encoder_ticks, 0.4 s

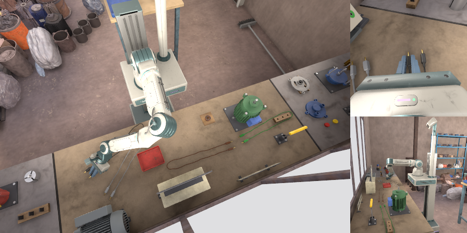R joints -1 84 -56 110 164 34 85, 452 -466 22, 31 -70 -64, -91 -41 1, 12. Torso joints 597. Base. Camera 689 -75 1044, -37 16 -92, 35 94 2
2037,3004,1412,3297,3912,2440,3016,12,597,0,0,2048

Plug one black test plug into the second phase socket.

2019,3007,1388,3324,3886,2483,3031,0,603,0,0,2048
